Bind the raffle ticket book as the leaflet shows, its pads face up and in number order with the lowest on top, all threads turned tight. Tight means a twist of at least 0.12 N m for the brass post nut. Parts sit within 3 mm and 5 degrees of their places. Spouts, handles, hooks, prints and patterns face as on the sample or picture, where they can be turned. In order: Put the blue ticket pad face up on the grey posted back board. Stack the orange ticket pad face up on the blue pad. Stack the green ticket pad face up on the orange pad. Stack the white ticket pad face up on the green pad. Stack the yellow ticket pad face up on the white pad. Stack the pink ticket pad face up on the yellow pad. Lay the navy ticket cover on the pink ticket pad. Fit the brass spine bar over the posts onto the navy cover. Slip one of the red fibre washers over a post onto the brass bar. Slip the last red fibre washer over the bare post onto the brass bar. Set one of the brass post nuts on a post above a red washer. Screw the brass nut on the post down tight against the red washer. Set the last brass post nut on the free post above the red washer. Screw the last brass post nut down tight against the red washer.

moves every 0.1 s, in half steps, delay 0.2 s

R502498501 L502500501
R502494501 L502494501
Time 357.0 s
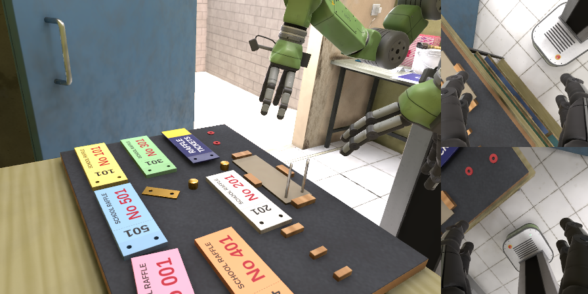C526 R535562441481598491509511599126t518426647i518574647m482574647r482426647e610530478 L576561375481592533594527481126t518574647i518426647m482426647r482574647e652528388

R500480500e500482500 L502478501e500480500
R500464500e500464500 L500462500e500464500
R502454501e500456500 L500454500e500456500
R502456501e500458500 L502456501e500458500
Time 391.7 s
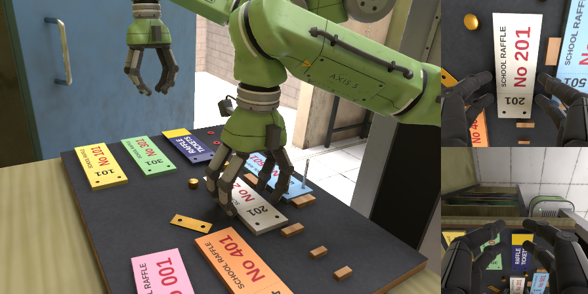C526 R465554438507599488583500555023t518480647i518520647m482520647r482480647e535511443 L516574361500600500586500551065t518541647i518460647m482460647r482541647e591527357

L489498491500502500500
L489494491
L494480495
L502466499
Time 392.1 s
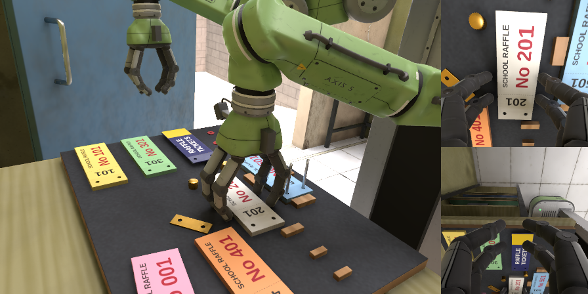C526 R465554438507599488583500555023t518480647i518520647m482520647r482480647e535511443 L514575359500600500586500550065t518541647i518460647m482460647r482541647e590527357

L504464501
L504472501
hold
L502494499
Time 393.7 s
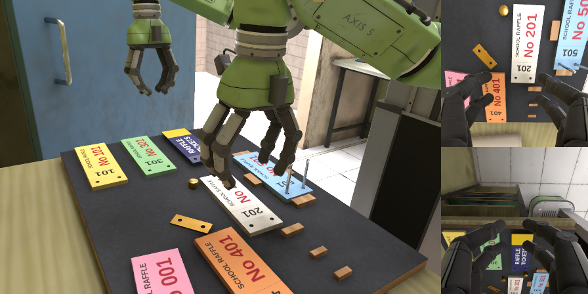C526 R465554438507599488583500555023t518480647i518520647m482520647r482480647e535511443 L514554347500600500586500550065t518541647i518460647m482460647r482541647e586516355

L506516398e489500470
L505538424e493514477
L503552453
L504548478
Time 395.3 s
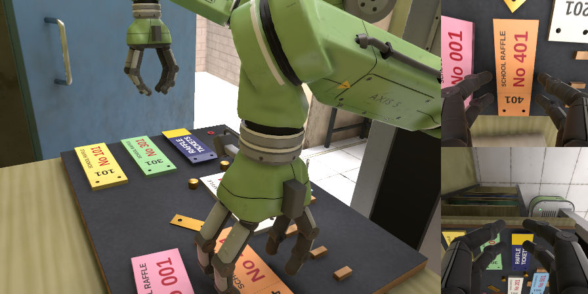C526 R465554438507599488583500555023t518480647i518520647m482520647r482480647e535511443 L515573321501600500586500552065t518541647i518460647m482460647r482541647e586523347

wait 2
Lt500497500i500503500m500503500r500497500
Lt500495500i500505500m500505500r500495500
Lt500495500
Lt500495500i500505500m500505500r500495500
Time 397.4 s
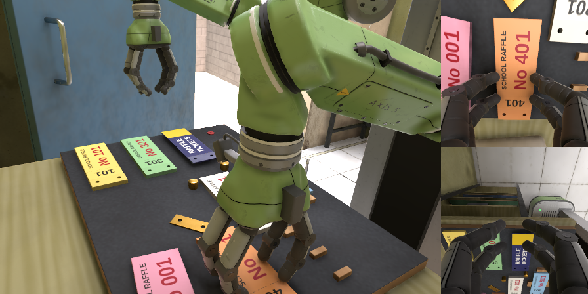C526 R465554438507599488583500555023t518480647i518520647m482520647r482480647e535511443 L515573321500600500586500552041t518529645i518471646m482471646r482531646e586523347

L513418544t500492498i500514496m500515496r500483495
Re498502501 L519442572t500491498i500516496m500516496r500482495e521462523
Re498504501 L523470593r500481495e532476530
L526488603e534494530
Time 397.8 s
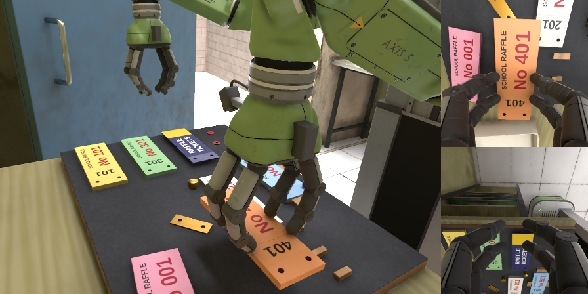C526 R465554438507599488583500555023t518480647i518520647m482520647r482480647e535511443 L516557326500600500586500552041t518529645i518471646m482471646r482531646e587516349

L526498605e531506527
L526500605e527508521
L526500605m500516495e522508519
L526500605e516508518
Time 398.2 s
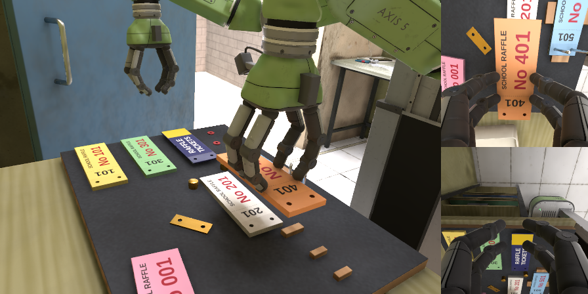C526 R465554438507599488583500555023t518480647i518520647m482520647r482480647e535512443 L521553347500600499586500552041t518529646i518471646m482471646r482531646e594514355

L525500601e513506515
L524500591e508504512
L520500575
L514508548
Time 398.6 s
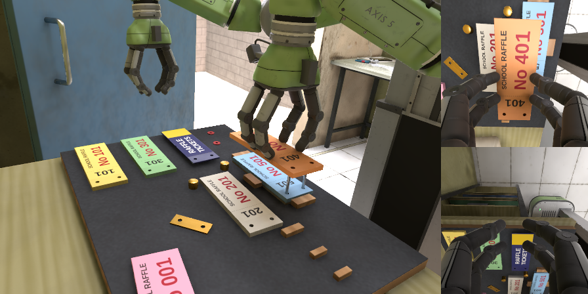C526 R465554438507599488583500555023t518480647i518520647m482520647r482480647e535512443 L527553370500600499586500552041t518529646i518471646m482471646r482531646e598516359

L507512523
L504510507
hold
hold
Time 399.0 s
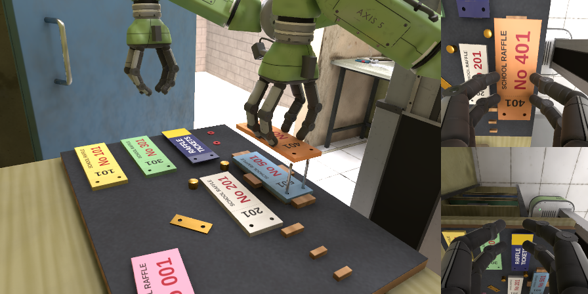C526 R465554438507599488583500555023t518480647i518520647m482520647r482480647e535512443 L529554381500600499586500552041t518529646i518471646m482471646r482531646e599517360

L502498499
hold
L502504499
L500508500498500501500
L500510500
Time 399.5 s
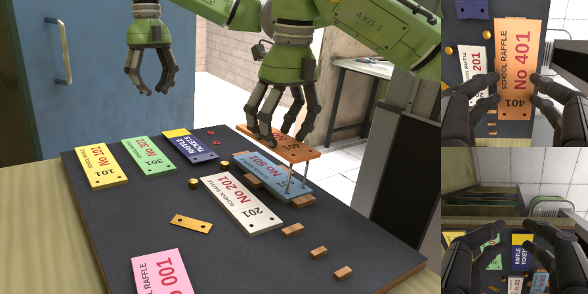C526 R465554438507599488583500555023t518480647i518520647m482520647r482480647e535512443 L529555381500600500586500552041t518529646i518471646m482471646r482531646e599518360

L502510499
L504512499
L504518499
L504530499
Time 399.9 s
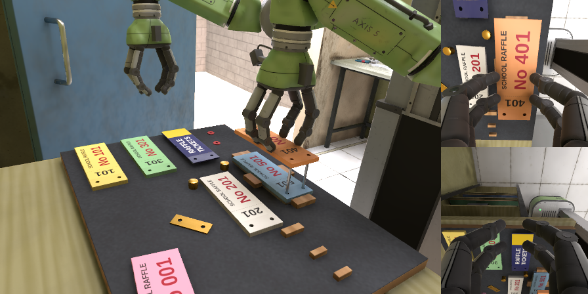C526 R465554438507599488583500555023t518480647i518520647m482520647r482480647e535512443 L529557381500600499586500552041t518529646i518471646m482471646r482531646e599519361

L502538499
L502542499
L502540499
L504532499
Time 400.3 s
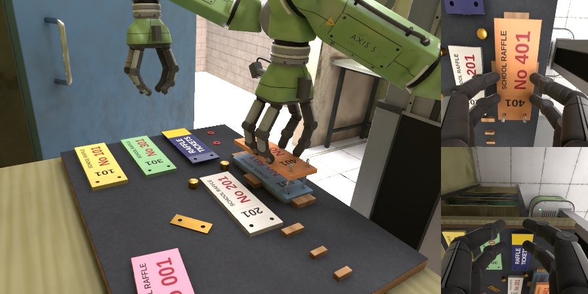C526 R465554438507599488583500555023t518480647i518520647m482520647r482480647e535512443 L529564381500600499586500552041t518529646i518471646m482471646r482531646e599524360

L504522499
hold
hold
hold
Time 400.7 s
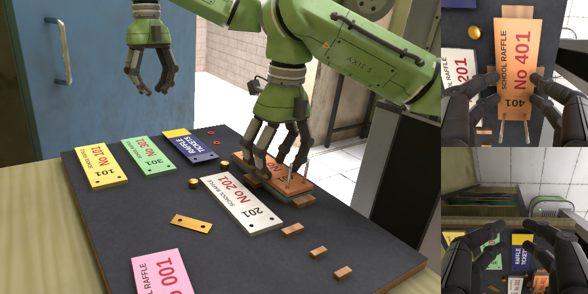C526 R465554438507599488583500555023t518480647i518520647m482520647r482480647e535512443 L529571381500600499586500552041t518529646i518471646m482471646r482531646e600528360

L502504499r500482495
Lt500495499i500510497m500510497r500487497
Lt500503501i500499500m500499500r500498500
Lt500508501i500492501m500492501r500505501
Lt500509501i500491501m500491501r500506501
Lt500510501i500490501r500507501
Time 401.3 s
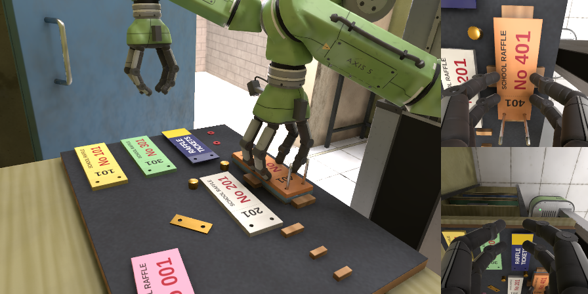C526 R465554438507599488583500555023t518480647i518520647m482520647r482480647e535512443 L529571381500600500586500552041t518529646i518471646m482471646r482531646e600528360

Lt500509501i500495500r500507500
Lt500507501i500499500m500499500r500508501
L506502500t500504500i500498500m500498500r500510500
L506494500t500501500i500498500m500497500r500510501
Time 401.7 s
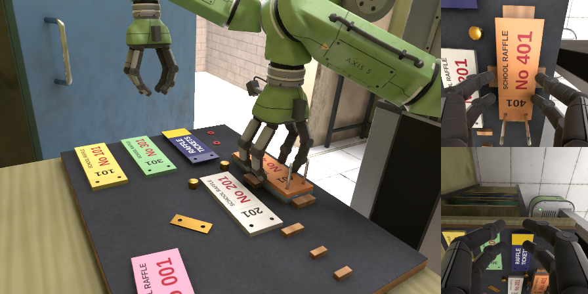C526 R465554438507599488583500555023t518480647i518520647m482520647r482480647e535512443 L529571381500600499586500552060t518538647i518462647m482463647r482533646e600528360

L504480499t500499500r500503500
L502464499t500499500r500499500
L502452499r500497500
L502444499
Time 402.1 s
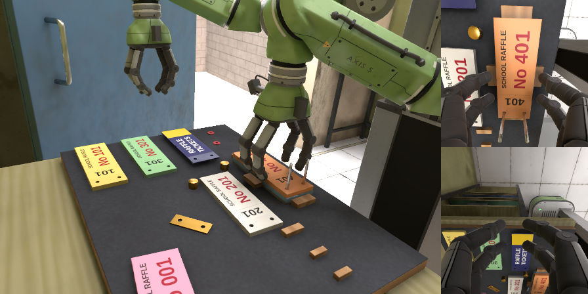C526 R465554438507599488583500555023t518480647i518520647m482520647r482480647e535512443 L529569381500600499586500552065t518541647i518461647m482461647r482544647e600528360

L504446499502500499500
L502458499r500499500
L502474499
L502488499
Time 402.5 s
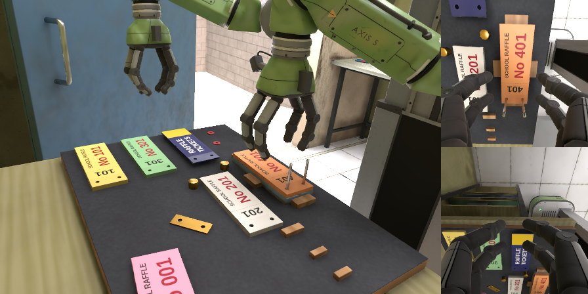C526 R465554438507599488583500555023t518480647i518520647m482520647r482480647e535512443 L529558381500600500586500552064t518541647i518460647m482460647r482541647e599521360

hold
hold
hold
B499497500
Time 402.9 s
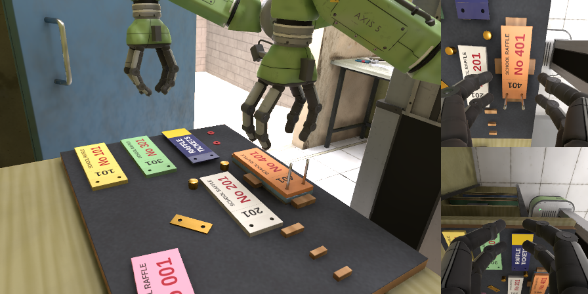C526 R465554438507599488583500555023t518480647i518520647m482520647r482480647e535512443 L529555381500600500586500552064t518541647i518460647m482460647r482541647e598519361

B494489500
B488478500
B482467500
B478458500
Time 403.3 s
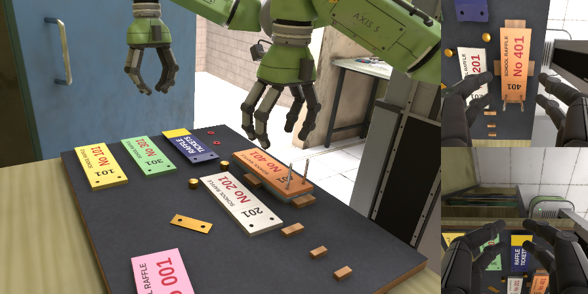C526 R465554440507599489583500555023t518480647i518520647m482520647r482480647e535512445 L529555383500600501586499552064t518541647i518460647m482460647r482541647e598519363

B474450501
B472447501
B471446501
B472449500
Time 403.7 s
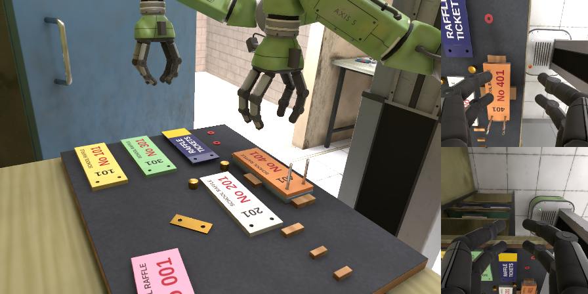C526 R464554463507599488583500555023t518480647i518520647m482520647r482480647e534512464 L528555406500600500586500552064t518541647i518460647m482460647r482541647e597519382

B475454500
B479461500
B484470500
B490481500
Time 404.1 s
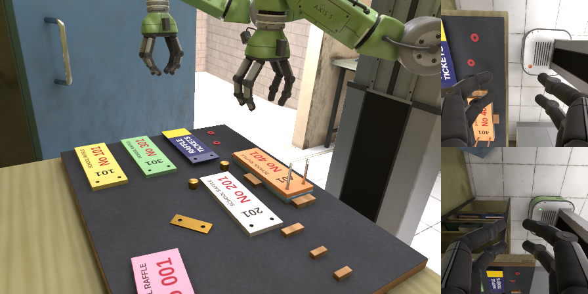C526 R463554487507599488583500555023t518480647i518520647m482520647r482480647e533512489 L527555431500600500586500552064t518541647i518460647m482460647r482541647e597519407

B496492500
hold
L502500491
hold
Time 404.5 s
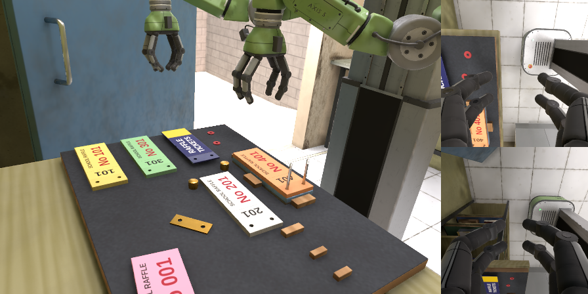C526 R463554495507599488583501555023t518480647i518520647m482520647r482480647e533512499 L527555439500600500586500552064t518541647i518460647m482460647r482541647e596519417

hold
hold
hold
hold
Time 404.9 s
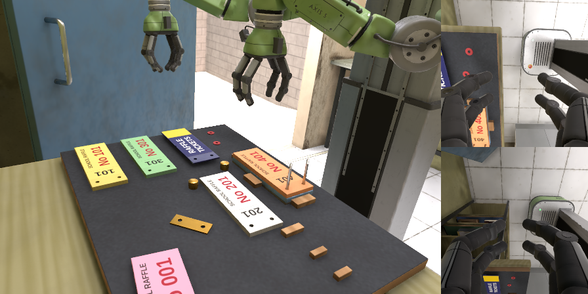C526 R463554494507599489583500555023t518480647i518520647m482520647r482480647e532512499 L527555437500600500585500552064t518541647i518460647m482460647r482541647e596519417

hold
hold
L496496493
L486492487
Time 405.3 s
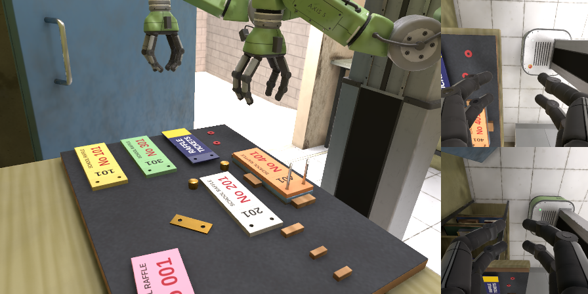C526 R463554495507599488583500555023t518480647i518520647m482520647r482480647e533512499 L527555438500600500586500552064t518541647i518460647m482460647r482541647e596519417

L468492476
L450496463
L433500449
L422500439
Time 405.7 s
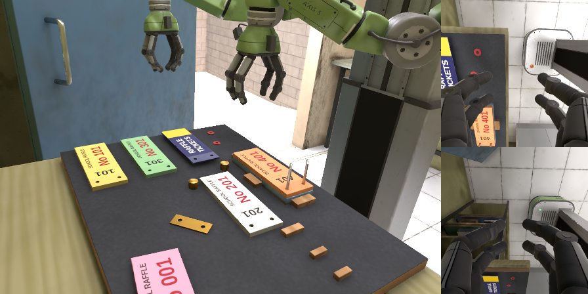C526 R463554494507599488583500555023t518480647i518520647m482520647r482480647e533512499 L521554434501600500585499552064t518541647i518460647m482460647r482541647e593518417

L417498435
L417496435
L418496434e426482482
L419498436e429478477
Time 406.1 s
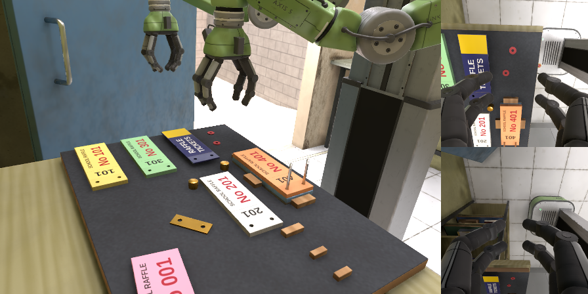C526 R462554494507599488583500555023t518480647i518520647m482520647r482480647e533512499 L504554421501600500585499552064t518541647i518460647m482460647r482541647e578516416

L417498437
L417500437
L419506436
L424518441
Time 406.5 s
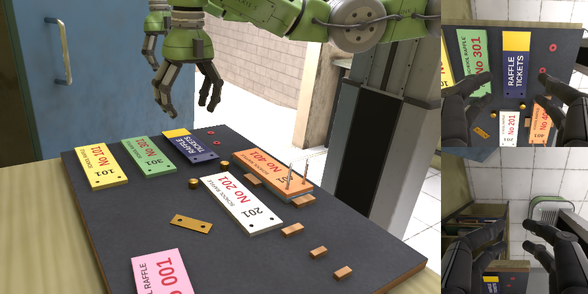C526 R463554494507599488583500555023t518480647i518520647m482520647r482480647e533512499 L485554408502600500585498552064t518541647i518460647m482460647r482541647e561511412

L444536458
L467550474
L488546489
L499530496499500504500
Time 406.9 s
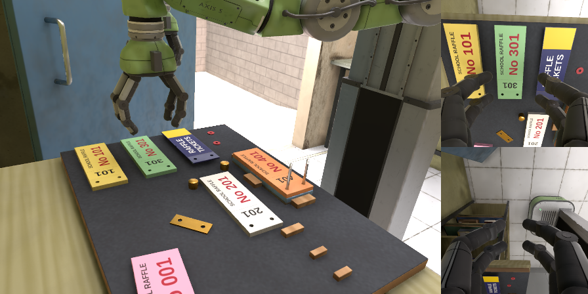C526 R462554494507599488583500555023t518480647i518520647m482520647r482480647e533512499 L471560397502600500585498552064t518541647i518460647m482460647r482541647e547506406

L504514501
L504504501
hold
hold
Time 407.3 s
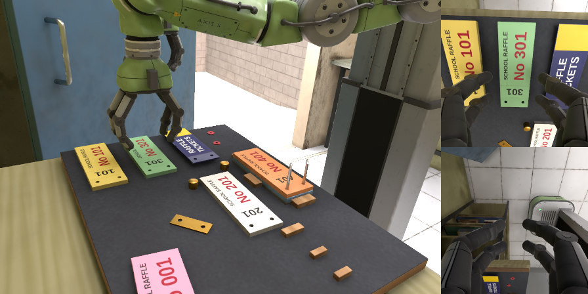C526 R463554494507599488583500555023t518480647i518520647m482520647r482480647e533512499 L469566396500600500586500552064t518541647i518460647m482460647r482541647e546508406

L502510501
L502520501
L504528501
L504530501
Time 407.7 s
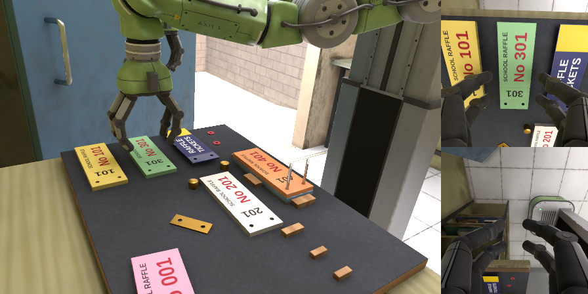C526 R462554494507599488583500555023t518480647i518520647m482520647r482480647e533512499 L469568396500600500585500552064t518541647i518460647m482460647r482541647e546509406

L504528501
L502520499
hold
hold
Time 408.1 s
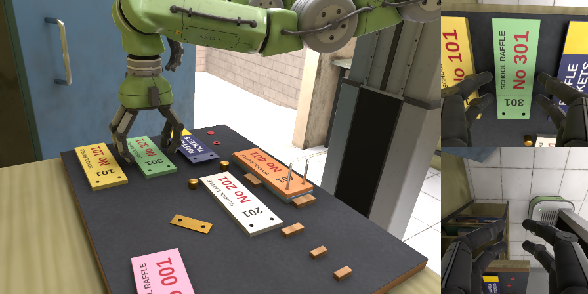C526 R463554494507599488583500555023t518480647i518520647m482520647r482480647e533512499 L470574397500600500586500552064t518541647i518460647m482460647r482541647e546511406

hold
L504500501t500495500i500505500m500505500r500495500
hold
Lt500495500i500505500m500505500r500495500
Lt500495500i500505500m500505500r500495500
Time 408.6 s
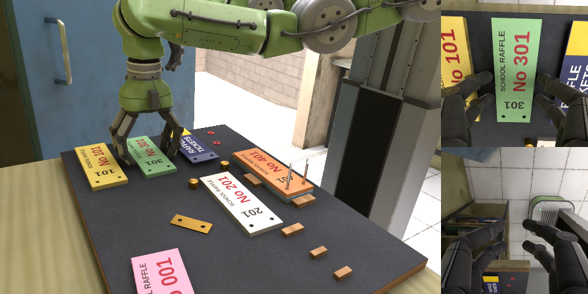C526 R463554494507599488583500555023t518480647i518520647m482520647r482480647e533512499 L469575397500600500586500552061t518539647i518462647m482462647r482539647e546511406

Lt500499500i500501500m500501500r500499500
Lt500494499i500509499m500509499r500491499
Lt500488497i500518496m500518496r500482496
Lt500483496i500524494m500524494r500476494
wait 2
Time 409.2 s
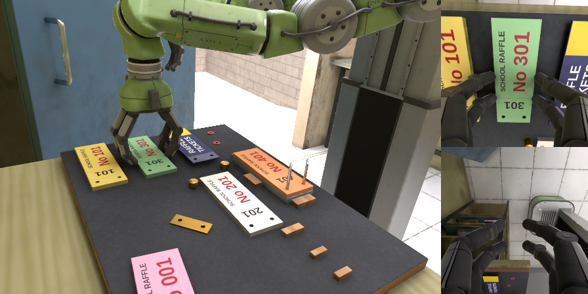C526 R463554494507599488583500555023t518480647i518520647m482520647r482480647e533512499 L469575397500600500586500552054t518535647i518465647m482465647r482535647e546511406

Lr500478495
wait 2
L504488499
L504474499
L504454499i500516496m500516496r500484496
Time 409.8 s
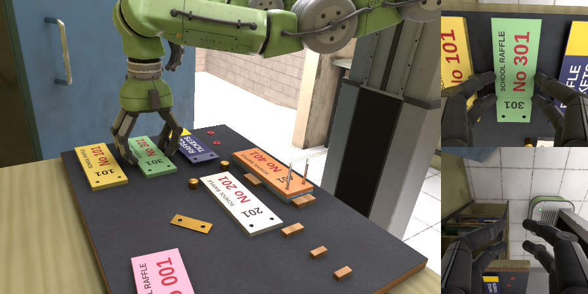C526 R463554494507599488583500555023t518480647i518520647m482520647r482480647e533512499 L469575397500600500586500552052t518534646i518466646m482466646r482534646e546511406

L506432498i500516496m500516496r500482495
L523418493t500489498i500517496m500517496r500480495
L549416488t500488497i500519495m500519495r500479494
L576440482
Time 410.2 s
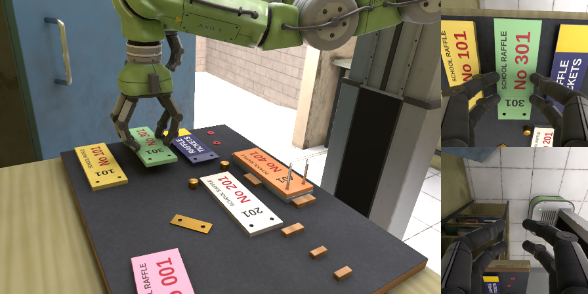C526 R462554494507599488583500555023t518480647i518520647m482520647r482480647e533512499 L470566397500600500586500552041t518529646i518471646m482471646r482531646e547509406

L596468478
L607488475
L609496473
L609502473
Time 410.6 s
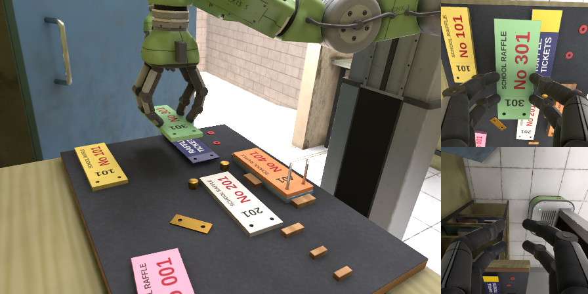C526 R463554494508599488583500555023t518480647i518520647m482520647r482480647e533512499 L484553393499600500586501552041t518528646i518471646m482471646r482531646e558511405

L607502475
L607500475
L605500474
L595502477
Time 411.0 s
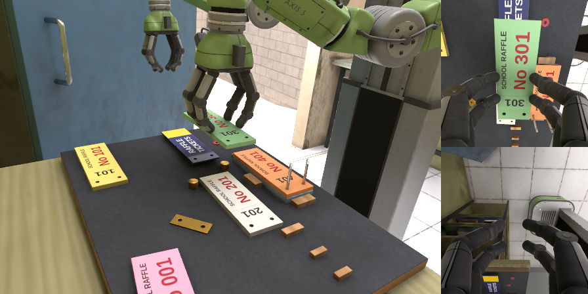C526 R463554494508599488583500555023t518480647i518520647m482520647r482480647e533512499 L506553387499600500586501552041t518528646i518471646m482471646r482531646e578515405

L580504481
L550510487
Re500502500 L527516492e525484507
L512512497
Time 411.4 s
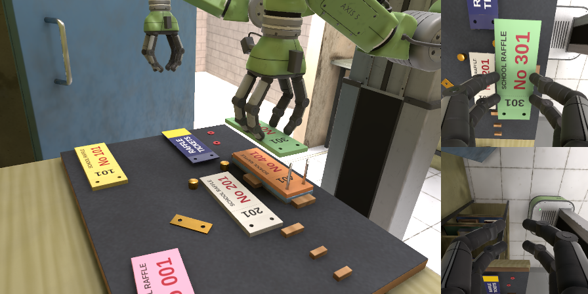C526 R463554494507599488583500555023t518480647i518520647m482520647r482480647e532512499 L526553382499600500586501552041t518528646i518471646m482471646r482531646e594517408

hold
hold
hold
hold
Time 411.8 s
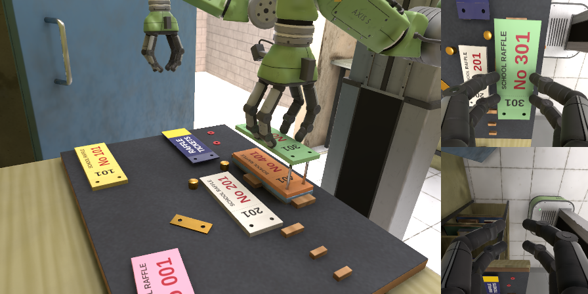C526 R463555494508599488583500555023t518480647i518520647m482520647r482480647e532512499 L529555381500600500585500552041t518528646i518471646m482471646r482531646e598515409

hold
L502500501
hold
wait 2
L502500501498500501500
